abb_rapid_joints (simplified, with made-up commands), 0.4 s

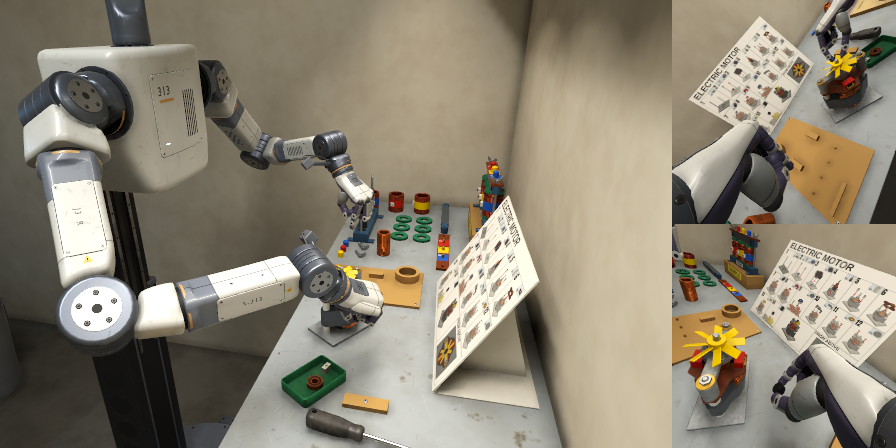R joints 29 35 -51 96 54 -47 17, 517 -67 97, -15 33 -93, 87 50 4, 5, tips 17 32 124, 16 59 125, 7 45 63, -10 43 56, -22 42 51. L joints 1 47 -13 123 47 -69 3, 443 252 162, -3 1 -100, -87 49 3, 0, tips 21 -43 80, 18 -44 123, 6 -44 74, -10 -41 66, -22 -39 60. Torso joints 906. Base. Camera 668 -846 644, -22 89 -39, 97 24 -1
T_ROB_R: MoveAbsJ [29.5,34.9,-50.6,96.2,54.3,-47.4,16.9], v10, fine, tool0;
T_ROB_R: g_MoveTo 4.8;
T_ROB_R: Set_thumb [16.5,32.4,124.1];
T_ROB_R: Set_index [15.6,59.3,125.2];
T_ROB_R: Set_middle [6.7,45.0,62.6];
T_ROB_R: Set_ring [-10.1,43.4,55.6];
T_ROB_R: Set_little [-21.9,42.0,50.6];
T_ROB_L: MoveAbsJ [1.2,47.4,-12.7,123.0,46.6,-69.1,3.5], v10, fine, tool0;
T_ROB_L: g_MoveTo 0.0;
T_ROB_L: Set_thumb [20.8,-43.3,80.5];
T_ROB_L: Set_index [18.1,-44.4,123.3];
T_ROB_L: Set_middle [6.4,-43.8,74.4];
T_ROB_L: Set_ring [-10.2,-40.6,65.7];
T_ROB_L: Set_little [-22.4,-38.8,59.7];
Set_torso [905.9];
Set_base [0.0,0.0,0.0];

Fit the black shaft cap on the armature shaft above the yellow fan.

T_ROB_R: MoveAbsJ [29.5,36.1,-45.9,92.7,79.2,-47.3,6.8], v100, fine, tool0;
T_ROB_R: g_MoveTo 0.0;
T_ROB_R: Set_thumb [17.4,41.8,121.3];
T_ROB_R: Set_index [16.4,50.6,122.3];
T_ROB_R: Set_middle [6.6,45.0,63.2];
T_ROB_R: Set_ring [-10.2,43.7,55.4];
T_ROB_R: Set_little [-21.5,42.0,50.5];
T_ROB_L: Set_thumb [21.0,-44.0,80.1];
T_ROB_L: Set_index [17.8,-46.1,123.5];
T_ROB_L: Set_middle [6.5,-43.8,74.3];
T_ROB_L: Set_ring [-10.2,-40.6,65.6];
T_ROB_L: Set_little [-22.4,-38.5,59.2];
